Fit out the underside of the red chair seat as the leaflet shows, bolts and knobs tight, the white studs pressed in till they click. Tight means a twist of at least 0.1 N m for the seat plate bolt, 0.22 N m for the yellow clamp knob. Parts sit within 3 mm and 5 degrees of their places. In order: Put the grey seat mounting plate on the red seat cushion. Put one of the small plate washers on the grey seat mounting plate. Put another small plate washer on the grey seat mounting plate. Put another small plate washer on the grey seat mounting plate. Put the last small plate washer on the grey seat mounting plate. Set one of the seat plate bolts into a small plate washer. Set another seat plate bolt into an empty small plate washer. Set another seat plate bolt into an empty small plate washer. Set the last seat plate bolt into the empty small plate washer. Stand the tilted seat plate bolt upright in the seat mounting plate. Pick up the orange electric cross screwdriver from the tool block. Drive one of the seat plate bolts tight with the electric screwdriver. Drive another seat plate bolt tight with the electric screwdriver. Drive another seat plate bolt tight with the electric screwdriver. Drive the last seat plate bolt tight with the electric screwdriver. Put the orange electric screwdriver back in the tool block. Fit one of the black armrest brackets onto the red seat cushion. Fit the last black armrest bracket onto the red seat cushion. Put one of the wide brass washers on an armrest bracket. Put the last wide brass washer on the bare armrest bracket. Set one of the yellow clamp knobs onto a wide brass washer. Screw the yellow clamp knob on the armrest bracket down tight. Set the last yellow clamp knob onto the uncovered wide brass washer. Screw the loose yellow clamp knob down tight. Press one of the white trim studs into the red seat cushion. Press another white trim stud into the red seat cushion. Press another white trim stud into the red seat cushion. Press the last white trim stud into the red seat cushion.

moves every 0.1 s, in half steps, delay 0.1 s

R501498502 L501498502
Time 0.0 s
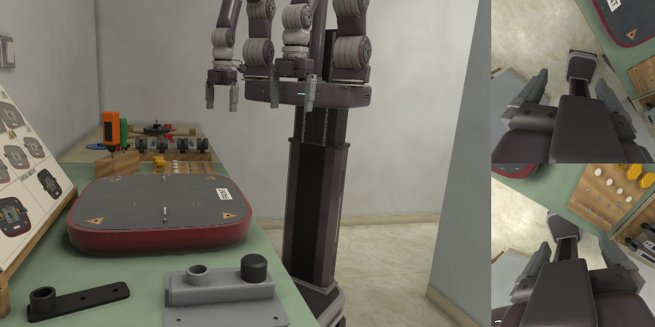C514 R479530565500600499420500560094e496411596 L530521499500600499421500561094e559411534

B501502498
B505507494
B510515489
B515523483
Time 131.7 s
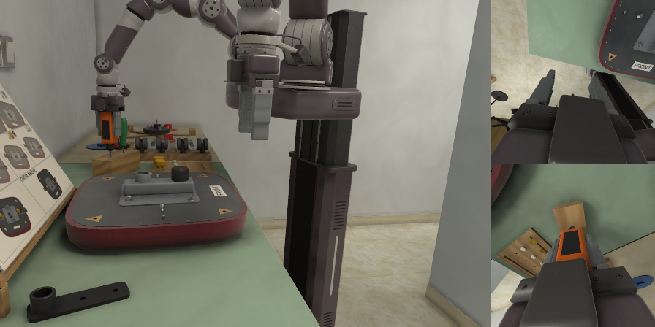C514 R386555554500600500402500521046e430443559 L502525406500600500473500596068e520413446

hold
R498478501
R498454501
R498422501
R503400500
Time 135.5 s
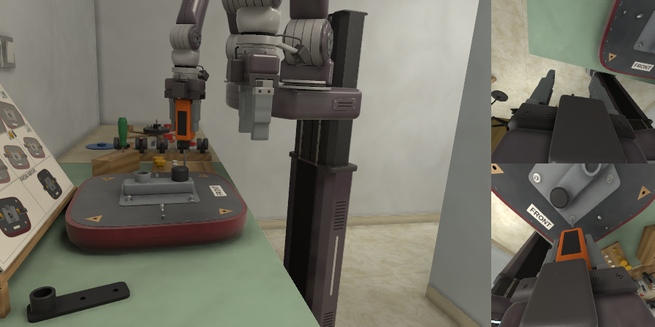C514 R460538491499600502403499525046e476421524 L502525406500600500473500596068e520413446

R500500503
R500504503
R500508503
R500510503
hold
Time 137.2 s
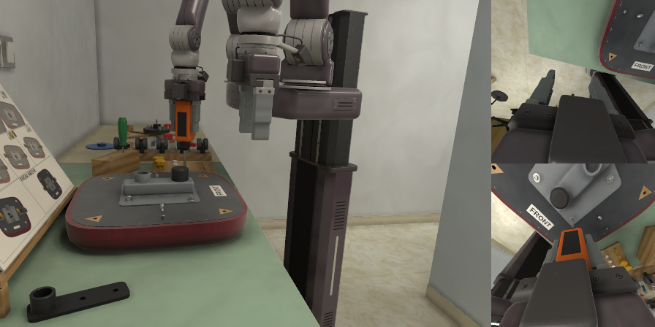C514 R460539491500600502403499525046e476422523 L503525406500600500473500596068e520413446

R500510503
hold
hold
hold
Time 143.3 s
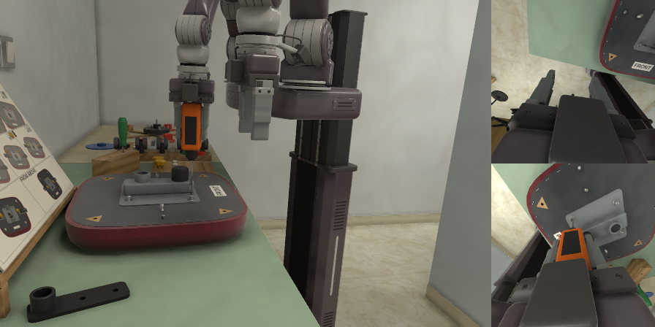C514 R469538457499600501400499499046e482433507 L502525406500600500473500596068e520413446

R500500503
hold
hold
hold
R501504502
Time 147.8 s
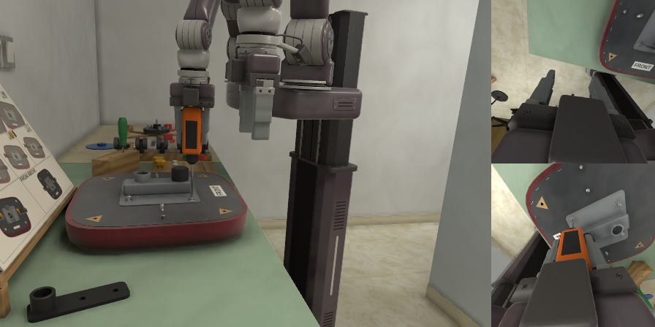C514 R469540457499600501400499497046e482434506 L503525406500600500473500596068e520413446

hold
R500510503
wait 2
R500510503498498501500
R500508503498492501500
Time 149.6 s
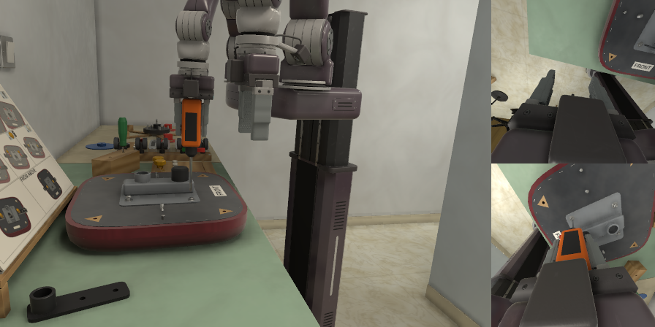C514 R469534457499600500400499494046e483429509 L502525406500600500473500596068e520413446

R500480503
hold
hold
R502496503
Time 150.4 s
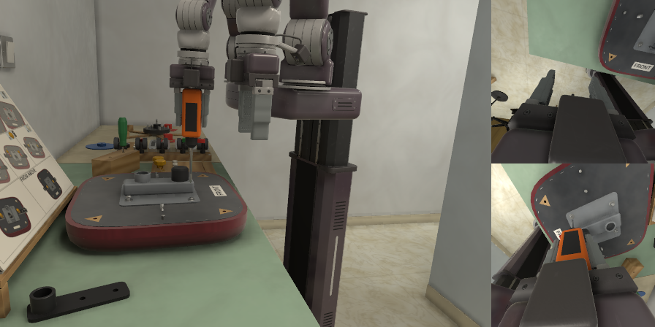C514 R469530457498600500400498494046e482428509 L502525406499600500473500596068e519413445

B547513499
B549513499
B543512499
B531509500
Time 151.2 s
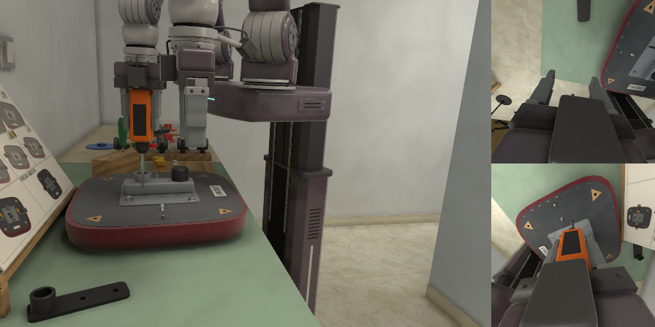C514 R446531439499600501400499494046e461428492 L479525387500600500473500596068e497413428

hold
hold
hold
hold
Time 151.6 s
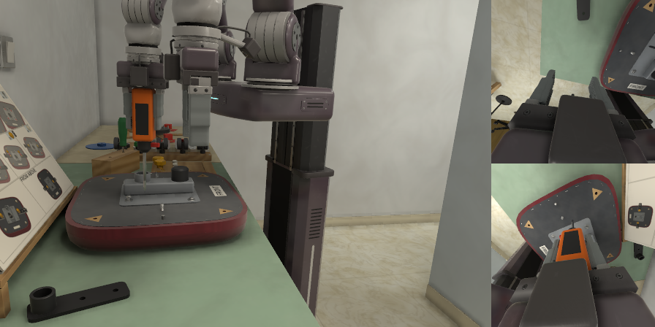C514 R446531439499600501400499494046e460428492 L479526387500600500474500596068e497413428

hold
hold
R485498517500502500500
R468500530
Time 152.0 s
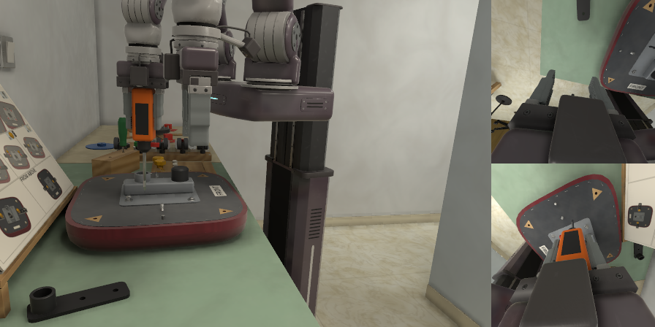C514 R446530440499600500400499494046e460428493 L480525388500600500474500596068e497413428

R453502547500504500500
R446502554502506499500
R457508546502506499500
R472512529
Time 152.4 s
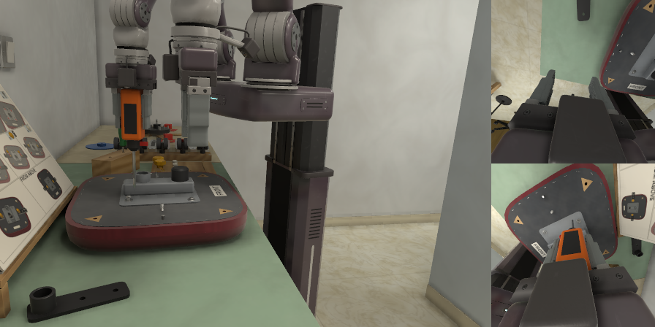C514 R437532448500600501400500497046e455426496 L479525388500600500474500596068e497413428

R488512514
R498508507
R502504503
hold
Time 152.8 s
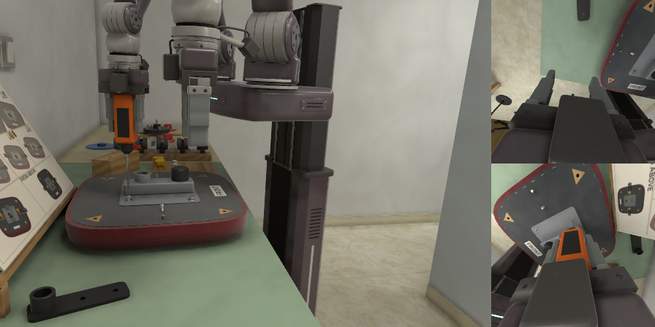C514 R433535452500600501400500499046e453427497 L480525388500600500474500596068e497413428

hold
hold
R500504503
R500510503
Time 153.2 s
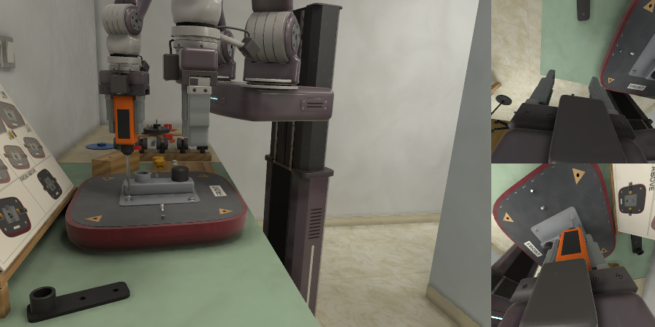C514 R433535452500600501400500499046e452428496 L480525388500600500474500596068e497413428

R500512503
R501510502
hold
hold
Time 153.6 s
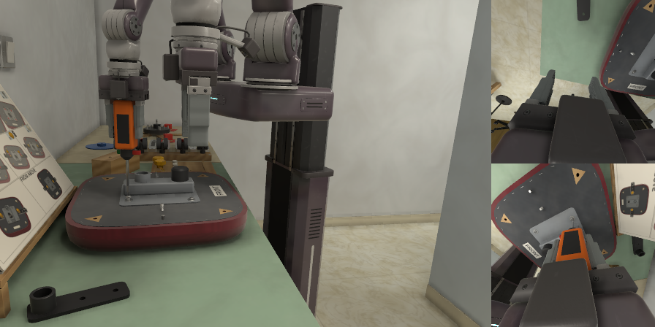C514 R433538452500600501400500499046e452429495 L479525388500600500474500596068e497413428

R501496504
hold
hold
hold
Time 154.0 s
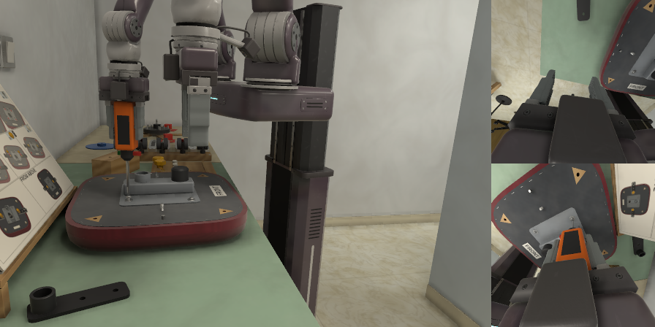C514 R433538452500600501400500499046e452429495 L480525388500600500474500596068e497413428

R501500502
R501506502
R501510504
R501512504
hold
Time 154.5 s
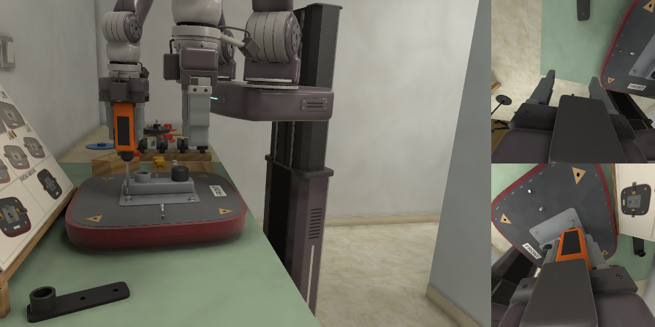C514 R433539452500600501400500499046e452430495 L480525388500600500474500596068e497413428

hold
hold
hold
hold
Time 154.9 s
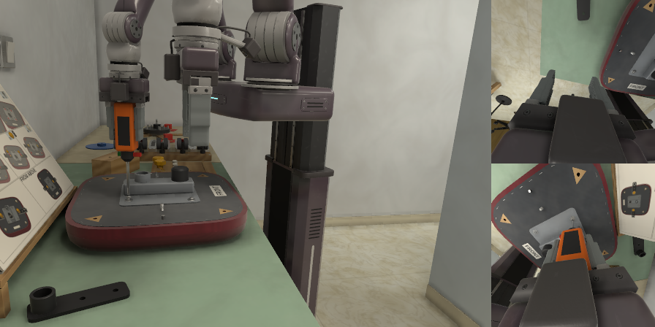C514 R433539452500600501400500499046e452430495 L480525388500600500474500596068e497413428

hold
hold
hold
hold
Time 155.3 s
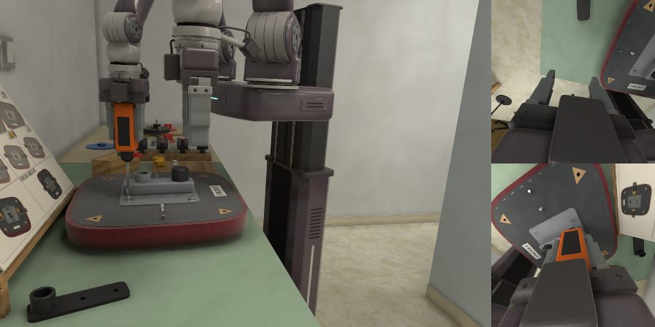C514 R433539452500600501400500499046e452430495 L480525388500600500474500596068e497413428

hold
hold
R501510504
hold
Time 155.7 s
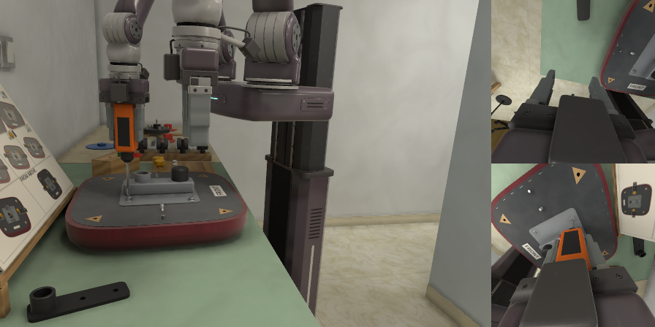C514 R433539452500600501400500499046e452430495 L480525388500600500474500596068e497413428

R500510503
hold
R501510504
R501510504
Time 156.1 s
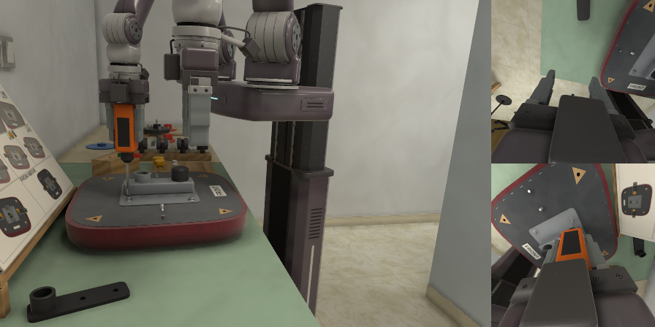C514 R433540452500600502400500499046e452430495 L480525388500600500474500596068e497413428

hold
hold
R500510503
hold
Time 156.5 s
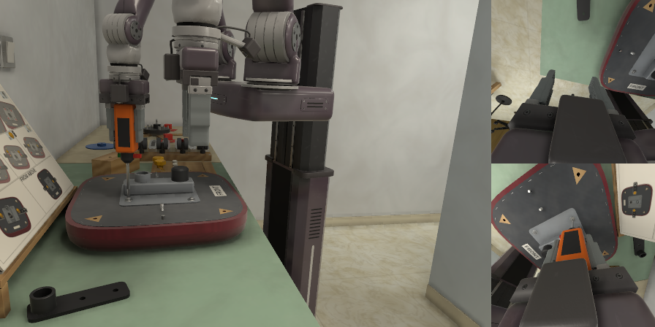C514 R433540452500600501400500499046e452430494 L480525388500600500474500596068e497413428

R501510504
hold
R501512504
hold
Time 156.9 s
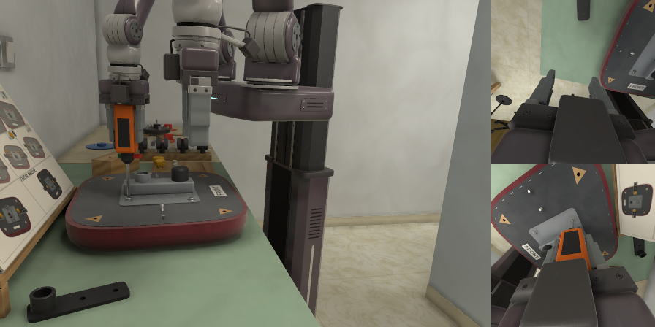C514 R433540452500600501400500499046e452430494 L480525388500600500474500596068e497413428

hold
hold
hold
hold
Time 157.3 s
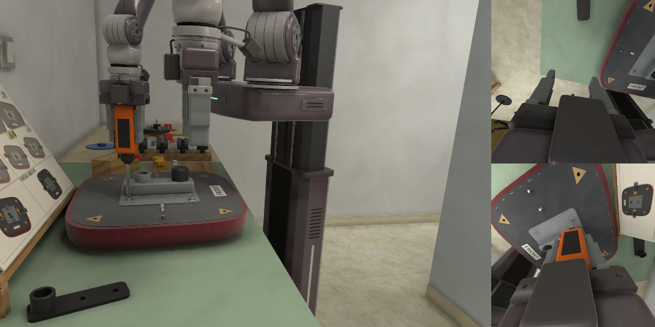C514 R433540452500600501400500499046e452430494 L480525388500600500474500596068e497413428

hold
R500510503
R500512503
hold
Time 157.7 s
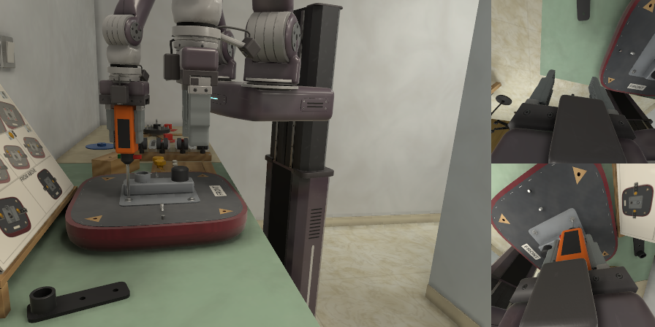C514 R433540452500600502400500498046e452431494 L480525388500600500474500596068e497413428

hold
hold
hold
hold
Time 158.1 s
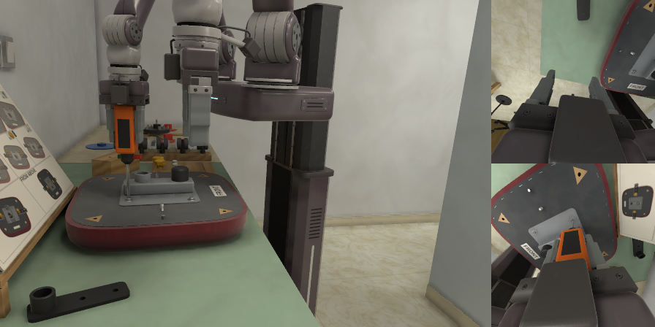C514 R433540452500600502400500496046e452431494 L480525388500600500474500596068e497413428

hold
R501510504
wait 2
R499510506498498501500
R498508504498494501500
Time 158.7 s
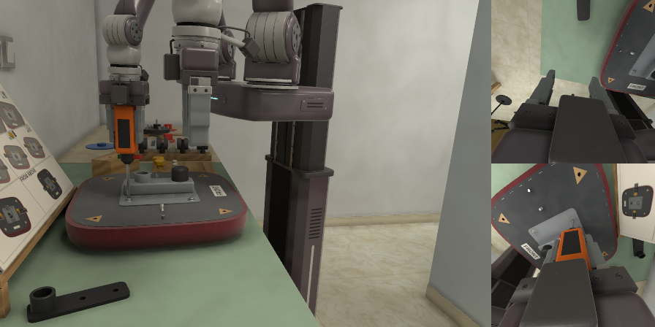C514 R433540452500600501400500497046e452430494 L480525388500600500474500596068e497413428

R500504503500494500500
R500498503
R501488504
R501480504
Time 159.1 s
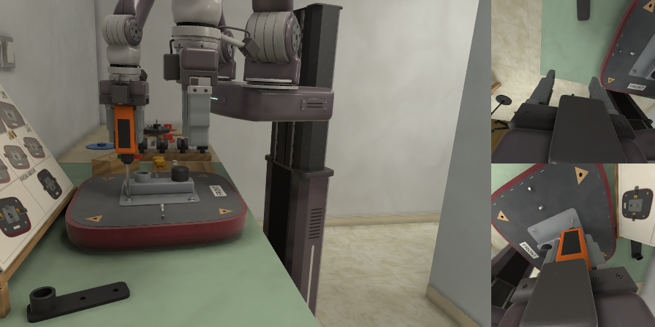C514 R433540452500600501400500494046e452430494 L480525388500600500474500596068e497413428

hold
R502492503
hold
hold
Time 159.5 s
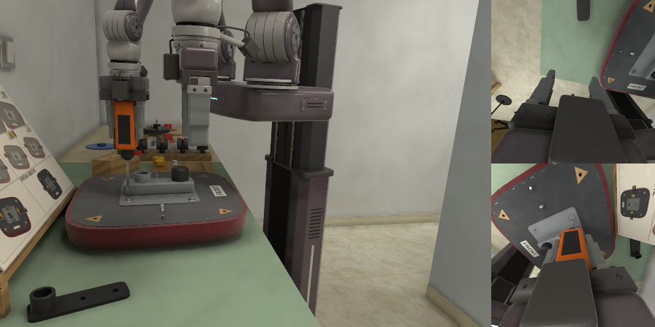C514 R433538452499600501400500494046e452429495 L480525388500600500474500596068e497413428

R499482511
R494466522500502500500
R491448537
R489440551500504500500
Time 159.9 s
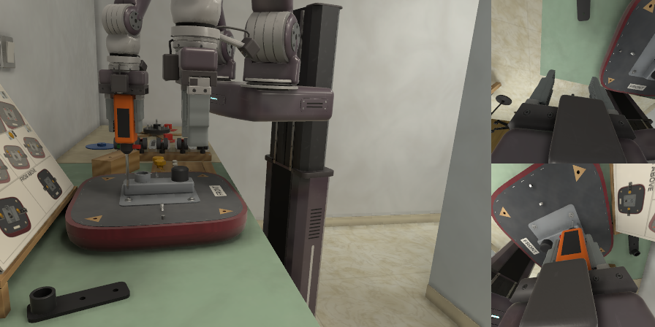C514 R432532456500600501400500495046e453424500 L479525388500600500474500596068e497413428

R482456572500504500500
R477482588500506500500
R478512583
R483532566501504502500
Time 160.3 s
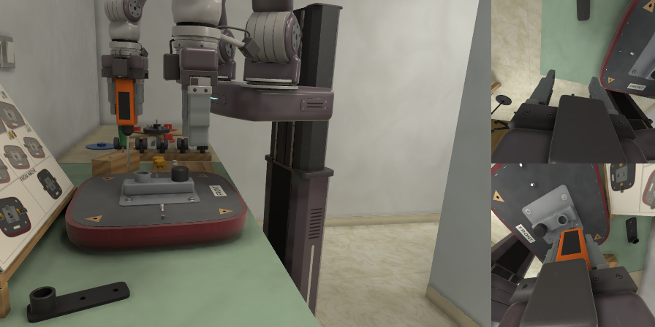C514 R427528472500600500400500498046e452417511 L480525388500600500474500596068e497413428

R490536543
R496528524
R500520513
R501510507
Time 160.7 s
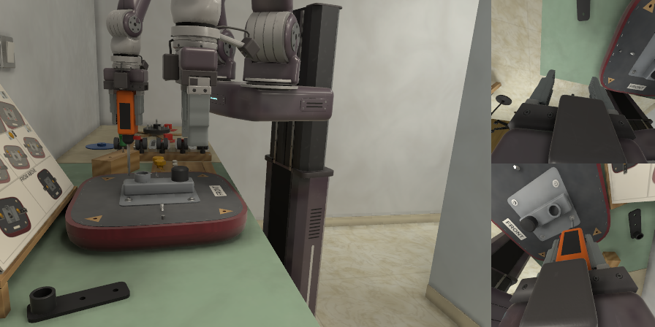C514 R426535478499600501400499499046e449419511 L479525388500600500474500596068e497413428

R501504504
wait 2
R502496503
R502498503
R502504503
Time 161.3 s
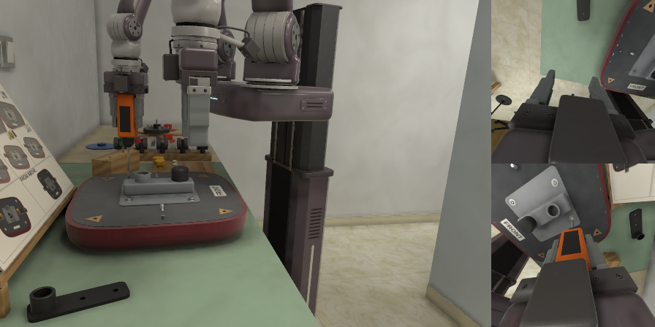C514 R426535478499600501400499499046e449420510 L479525388500600500474500596068e497413428

R502510503502500499500
R501512502
R501508502
hold
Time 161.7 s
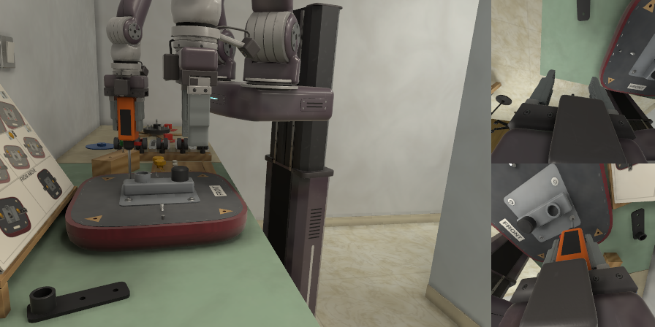C514 R426538478500600502400500499046e448421509 L480525388500600500474500596068e497413428

R501498504
hold
hold
R502498503
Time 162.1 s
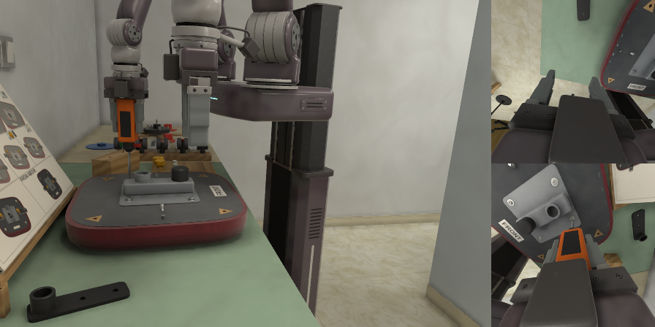C514 R426539478500600502400500499046e447422509 L480525388500600500474500596068e497413428

R502504503
R501508504
R501512504
hold
